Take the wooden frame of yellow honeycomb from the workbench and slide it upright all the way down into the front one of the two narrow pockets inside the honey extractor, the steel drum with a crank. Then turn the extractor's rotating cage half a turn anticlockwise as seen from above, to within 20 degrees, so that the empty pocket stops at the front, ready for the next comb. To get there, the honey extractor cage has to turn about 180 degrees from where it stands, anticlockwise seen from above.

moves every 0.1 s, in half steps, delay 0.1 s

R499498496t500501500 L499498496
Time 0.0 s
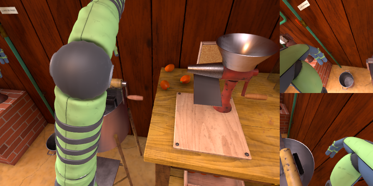C540 R458581424500600500455500589118t515472641i523610644m506610644e469539309 L343583396500600500545500411118t515527641i523390644m506390644e322541282

R507498497t500506502i500494500m500494500
R518498501502500498500t500511502i500488500m500488500
R542498504503502496500t500511504i500488500m500488500
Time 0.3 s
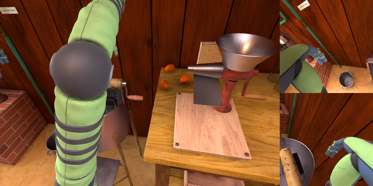C540 R458581424500600500455500589118t515474642i523609644m506609644e469539309 L343583396500600500545500411118t515527641i523390644m506390644e322541282

R565498510505504493500t500512501i500488500m500488500
R591500514508506489500t500509499i500488500m500488500
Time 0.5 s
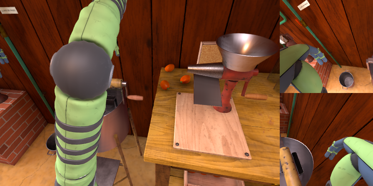C540 R459581424500600500454500589106t515481643i523601644m506602644e470539309 L343583396500600500545500411118t515527641i523390644m506390644e322541282

R609502517510508485500t500505498i500488500m500488500
R623502517511510483500t500505500i500488500m500488500
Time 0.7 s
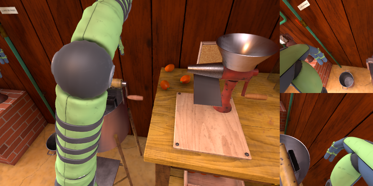C540 R467582426503600502456499590087t515490644i523592644m506592644e470539310 L343583396500600500545500411118t515527641i523390644m506390644e322541282

R628500520513512480500t500506501i500488500m500488500
R628502520514514478500t500508499i500488500m500488500
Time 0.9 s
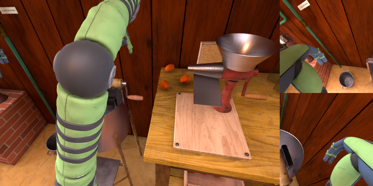C540 R478582428508600505458499591080t515490646i523584644m506585644e470540311 L343583396500600500545500411118t515527641i523390644m506390644e322541282

R630502520516514476500t500508499i500495500m500495500
R629502518516514476500t500506501i500495500m500495500
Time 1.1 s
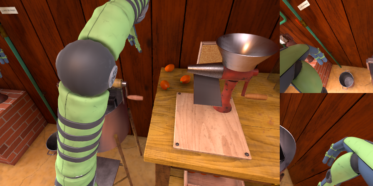C540 R486582430512599507461498592070t515493645i523578644m506579644e470540312 L343583396500600500545500411118t515527641i523390644m506390644e322541282

R628502520518514474500t500510501m500497500
R628502520518516472500t500512501m500497500
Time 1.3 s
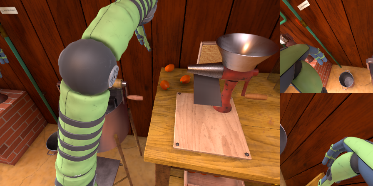C540 R500583432521597512465496594060t515499645i523574644m506574644e471540314 L343583396500600500545500411118t515527641i523390644m506390644e322541282

R628504520518516472500t500505501i500496499m500498499
R628504520516516472500t500515502i499488497m500493498
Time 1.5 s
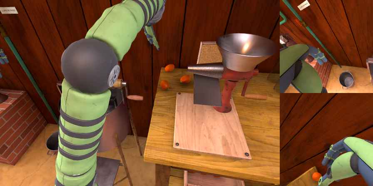C540 R511583434528595516469494595050t515506646i523571644m506572644e471540315 L343583396500600500545500411118t515527641i523390644m506390644e322541282

R628504520516516472500t500504501i500498500m500499500
R628504522518516472500t500513501i499496499m500497500
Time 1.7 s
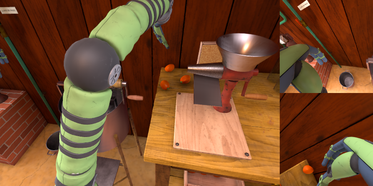C540 R523583436536591519473491596042t515511647i523567643m506569643e472541317 L343583396500600500545500411118t515527641i523390644m506390644e322541282

R628504522518516474500t500495499i501507502m500504501
R630504520518514474500
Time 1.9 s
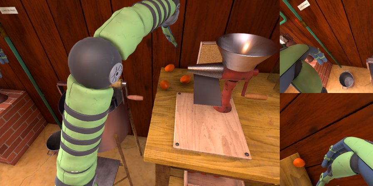C540 R534584439544587521476489597036t515516647i523565643m506568643e472542320 L343583396500600500545500411118t515527641i523390644m506390644e322541282

R630504520516514474500
R630504520516514476500i500502500
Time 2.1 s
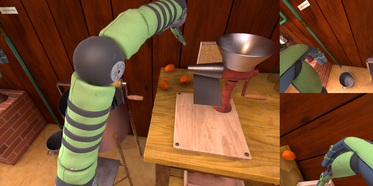C540 R542584440549584523479486597038t515516647i523567643m506569643e473543324 L343583396500600500545500411118t515527641i523390644m506390644e322541282

R630504522514512478500
R628504522513510480500
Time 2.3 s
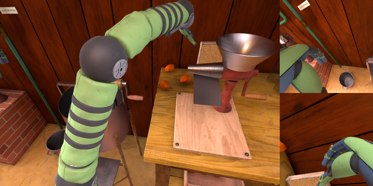C540 R557584443557578525482483597045t515511646i523571644m506571643e475545329 L343583396500600500545500411118t515527641i523390644m506390644e322541282

R628504522511510481500
R619504518510508485500
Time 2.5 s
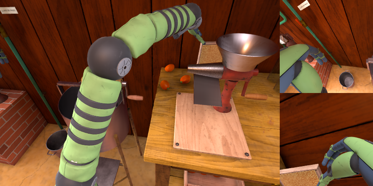C540 R568585445562574525484480597045t515511646i523571644m506571643e477548335 L343583396500600500545500411118t515527641i523390644m506390644e322541282

R605502516508506489500
R583500513
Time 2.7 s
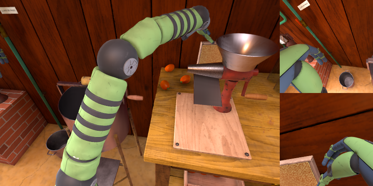C540 R579585447566570526486478597045t515511646i523571644m506571643e480552341 L343583396500600500545500411118t515527641i523390644m506390644e322541282

R561498509
R538498506
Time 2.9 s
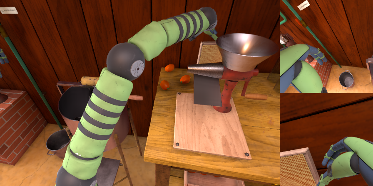C540 R587585448568568526487477596045t515511646i523571644m506571643e484557345 L343583396500600500545500411118t515527641i523390644m506390644e322541282

hold
hold
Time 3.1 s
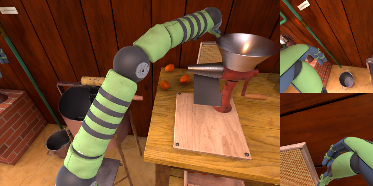C540 R591585449568568526487477596045t515511646i523571644m506571643e487560348 L343583396500600500545500411118t515527641i523390644m506390644e322541282

R500496498
hold
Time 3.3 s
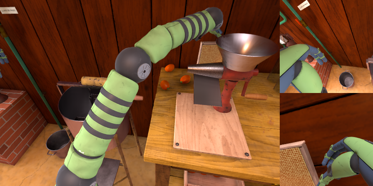C540 R592585449569568526487477596045t515511646i523571644m506571643e488561348 L343583396500600500545500411118t515527641i523390644m506390644e322541282

hold
R499506504
R500518512
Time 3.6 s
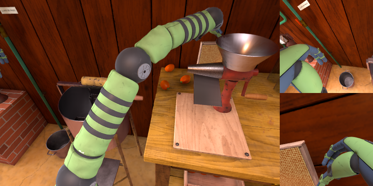C540 R592585449569568526487477596045t515511646i523571644m506571643e488561349 L343583396500600500545500411118t515527641i523390644m506390644e322541282

R502536527
R504546537
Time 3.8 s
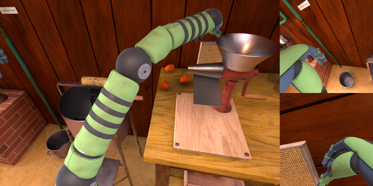C540 R592587451569568526487476596045t515511646i523571644m506571643e488562349 L343583396500600500545500411118t515527641i523390644m506390644e322541282

R505552535
R504550525
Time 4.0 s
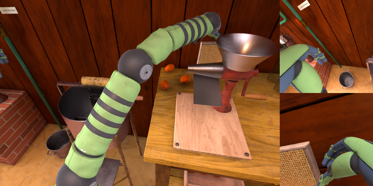C540 R592592454569568526487477596045t515511646i523571644m506571643e489564351 L343583396500600500545500411118t515527641i523390644m506390644e322541282

R502542512
R499532504
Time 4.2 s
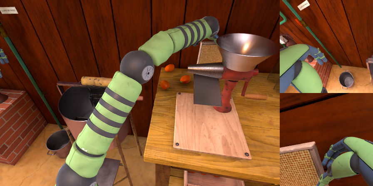C540 R593596457569568526487477596045t515511646i523571644m506571643e490566353 L343583396500600500545500411118t515527641i523390644m506390644e322541282

R498520500
hold
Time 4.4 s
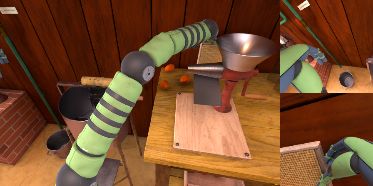C540 R593599457569568526487477596045t515511646i523571644m506571643e491567354 L343583396500600500545500411118t515527641i523390644m506390644e322541282

hold
hold
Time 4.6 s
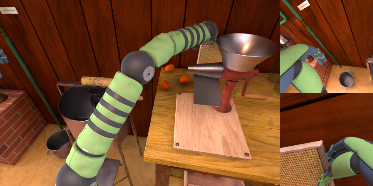C540 R593600457569568526487477596045t515511646i523571644m506571643e491567353 L343583396500600500545500411118t515527641i523390644m506390644e322541282

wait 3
R499494496
hold
hold
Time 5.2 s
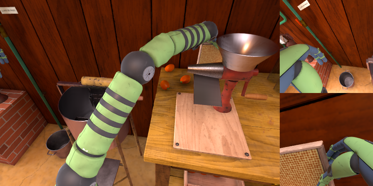C540 R593600457569568526487477596045t515511646i523571644m506571643e491567353 L343583396500600500545500411118t515527641i523390644m506390644e322541282

R499496496
R499496496
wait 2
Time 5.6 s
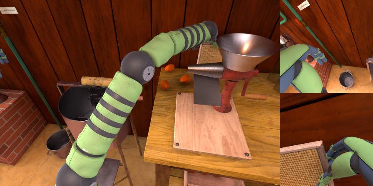C540 R593599457569568526487477596045t515511646i523571644m506571643e490566353 L343583396500600500545500411118t515527641i523390644m506390644e322541282

Rt500504500i500495500m500496500
Rt500505500
Ri500495500m500495500
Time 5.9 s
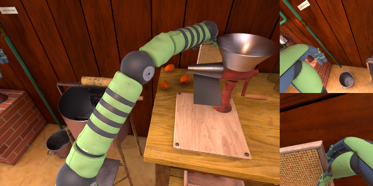C540 R593599457569568526487477596041t515513646i523568644m506569643e490566353 L343583396500600500545500411118t515527641i523390644m506390644e322541282

Rt500505500i500495500m500495500
Rt500505500i500495500m500495500
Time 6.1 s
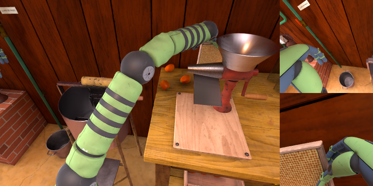C540 R593599457569568526487477596036t515515646i523566644m506567643e490566353 L343583396500600500545500411118t515527641i523390644m506390644e322541282

Rt500505500i500495500m500495500
Rt499500500i500495500m500500501
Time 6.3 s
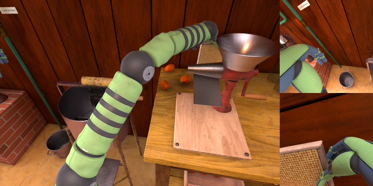C540 R593599457569568526487477596029t515519647i523562644m506563644e490566353 L343583396500600500545500411118t515527641i523390644m506390644e322541282

Rt500511501i499493498m500497499
Rt501527499i498485493m500492496
Rt503543495i496477489m500487494
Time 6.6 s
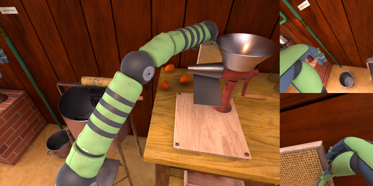C540 R593599457569568526486476596026t515521647i523561644m506563644e490566353 L343583396500600500545500411118t515527641i523390644m506390644e322541282

R498492498i496476489
R497480495t503538494i496473488m499484493
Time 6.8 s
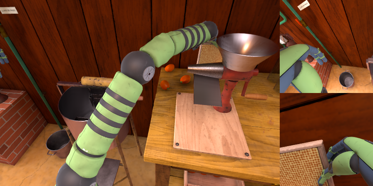C540 R593600457569568526486476596021t515527647i523562644m506563644e491566353 L343583396500600500545500411118t515527641i523390644m506390644e322541282

R495464495i497472488m499483493
R487440492
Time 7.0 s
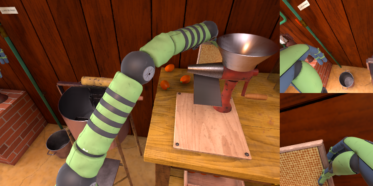C540 R593599457568568526486477596020t515527647i522562644m506563644e491566353 L343583396500600500545500411118t515527641i523390644m506390644e322541282

R470424487
R443412479
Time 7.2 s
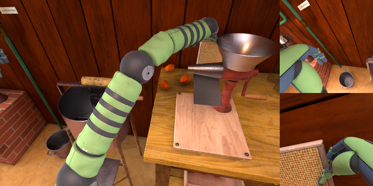C540 R592596457569568526486477596020t515527647i523561644m506563644e490566353 L343583396500600500545500411118t515527641i523390644m506390644e322541282

R415416471
R391430459
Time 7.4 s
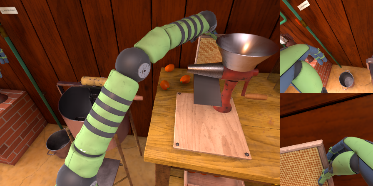C540 R587588455569568526486477596020t515527647i523561644m506563644e487563352 L343583396500600500545500411118t515527641i523390644m506390644e322541282

R382446451
R384462450
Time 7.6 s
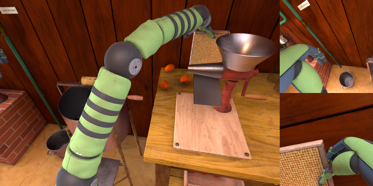C540 R578582452569568526487476596020t515527647i523561644m506563644e482556346 L343583396500600500545500411118t515527641i523390644m506390644e322541282

R392470451
R400474452
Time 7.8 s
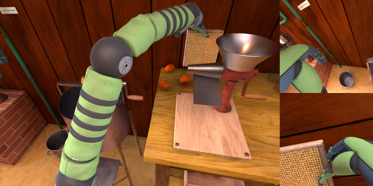C540 R568579448569567526487476596020t515527647i523561644m506563644e476549337 L343583395500600500545500411118t515527641i523390644m506390644e322541282

R408474453
R414474454
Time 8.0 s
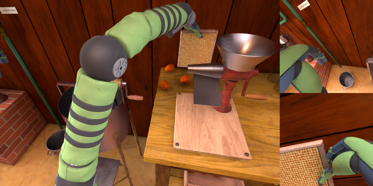C540 R560578445569568526487476596020t515527647i523561644m506563644e474545329 L343583396500600500545500411118t515527641i523390644m506390644e322541282

R409472449502502500500e487478411
R393468443
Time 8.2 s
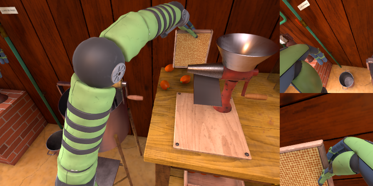C540 R553576441569568526487476596020t515527647i523561644m506563644e473542321 L343583396500600500545500411118t515527641i523390644m506390644e322541282

R379462435 L498498498
R371460431
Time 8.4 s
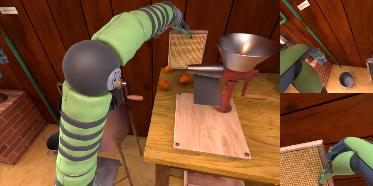C540 R545574437569568526487476596020t515527647i523561644m506563644e472541313 L343583396500600500545500411118t515527641i523390644m506390644e322541282

R371462430
R371468430500502500500
